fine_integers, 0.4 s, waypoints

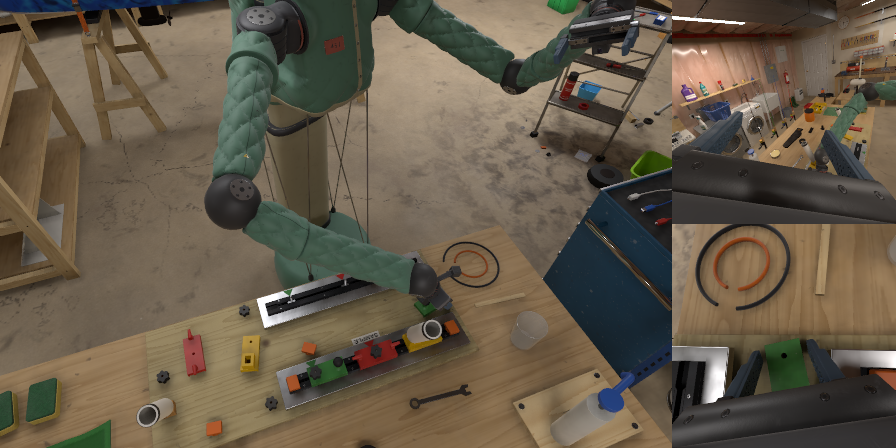R 799 -213 28, 9 51 -86, 98 -18 0, 62. L 812 68 681, 26 -96 -7, -88 -21 -42, 110. Base. Camera 1075 -865 1124, -48 43 -76, 67 74 -1
79898,-21348,2791,-20987,-17498,-5850,6191,81244,6763,68147,12604,-14979,16530,11000,0,0,0

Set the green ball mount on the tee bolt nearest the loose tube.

79898,-21338,2792,-20973,-17481,-5850,2482,81255,6761,68135,12620,-14977,16513,11000,-5,2,0
